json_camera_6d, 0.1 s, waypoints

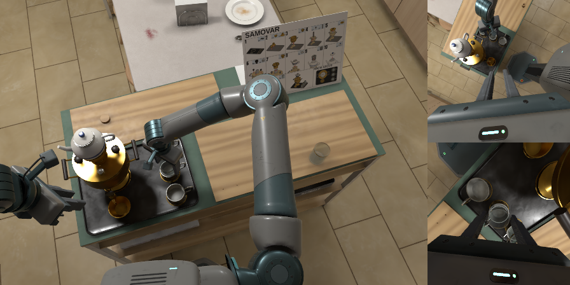R -165 82 1286, 0 42 91, -85 -48 22, 70. L -320 132 817, 15 23 96, 79 56 -26, 26. Base. Camera 1294, 0 -41 -91
{"right": {"position": [-0.165, 0.082, 1.286], "rotation": [-0.528, 0.773, -0.353, -0.849, -0.479, 0.222], "gripper": 0.070}, "left": {"position": [-0.320, 0.132, 0.817], "rotation": [0.592, -0.800, 0.094, 0.791, 0.555, -0.257], "gripper": 0.026}, "base": [0.000, 0.000, 0.000]}

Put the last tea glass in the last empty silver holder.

{"right": {"position": [-0.109, 0.056, 1.242], "rotation": [-0.530, 0.769, -0.358, -0.848, -0.481, 0.223], "gripper": 0.070}, "left": {"position": [-0.321, 0.133, 0.817], "rotation": [0.593, -0.800, 0.095, 0.791, 0.556, -0.256], "gripper": 0.026}, "base": [0.000, 0.000, 0.000]}
